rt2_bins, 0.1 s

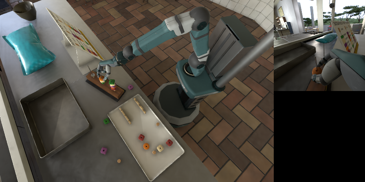R 699 -2 112, 50 48 -72, 69 -72 0, 16, tips 15 25 124, 16 66 126, 7 45 62. Camera 583 477 810, -9 -43 -90, -97 23 -1

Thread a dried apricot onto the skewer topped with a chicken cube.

0 128 128 128 128 128 128 251 128 124 129 127 133 129 128 128 128
